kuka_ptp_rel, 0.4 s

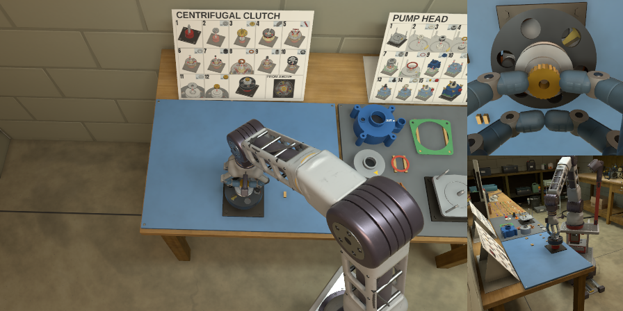R joints 14 17 116 1 46 -53, 756 -112 109, 2 1 -100, 79 61 2, 22, tips 19 -19 130, 18 19 131, -18 6 126, -18 -8 127. Torso joints 346. Base. Camera 518 217 1199, 26 -31 -92, -77 -64 0

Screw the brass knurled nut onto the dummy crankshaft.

PTP_REL {A1 0.80, A2 -1.39, A3 2.05, A4 0.09, A5 -0.48, A6 47.09}
GRIP(7.1)
SET_index({index_x 0.0, index_y 1.1, index_z -0.5})
SET_middle({middle_x 0.0, middle_y 0.3, middle_z 0.9})
SET_ring({ring_x 0.0, ring_y -0.3, ring_z 0.9})
